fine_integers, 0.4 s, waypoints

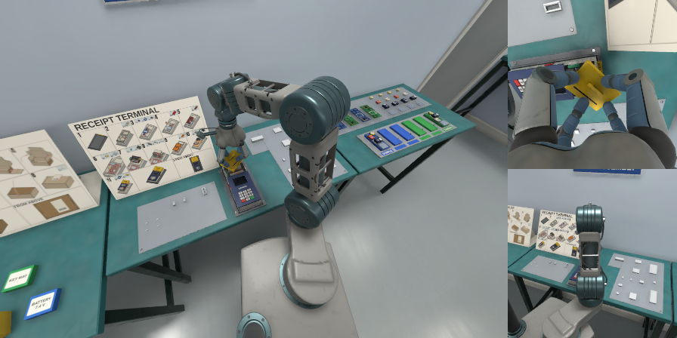R 479 212 92, -3 -1 -100, 82 -57 -2, 67, tips 0 -43 157, 34 0 156, 0 43 158, -22 0 152. Base. Camera 13 159 636, 59 -4 -81, -6 -100 0
47918,21241,9150,-27773,-14585,571,6659,0,-4295,15715,3357,0,15609,0,4264,15766,-2181,0,15178,0,0,0

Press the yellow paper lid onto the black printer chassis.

44863,20749,9169,-30628,-7252,1011,5189,0,-3046,15385,2117,0,15152,0,2264,15166,-2207,0,15187,0,1,3
